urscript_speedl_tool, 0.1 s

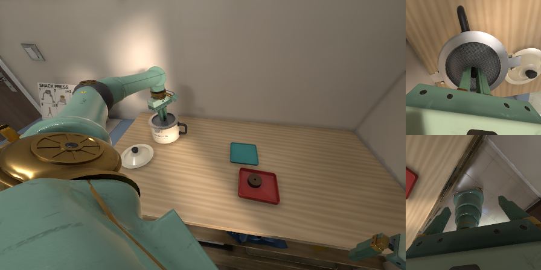R 348 388 26, 0 100 0, 67 0 -74, 110. L -201 464 647, -1 100 0, -58 0 -82, 13. Base. Head 48 42. Camera 577, 0 67 74, 100 0 0

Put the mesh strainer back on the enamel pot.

speedl(in_tool([0.000, 0.000, 0.000, 0.00, 0.00, 0.00]), a=5) # right
rq_move(0) # right
speedl(in_tool([0.000, 0.000, 0.000, 0.00, 0.00, 0.00]), a=5) # left
rq_move(186) # left
set_base([0.000, 0.000, 0.00])
set_head([0.00, 0.00])
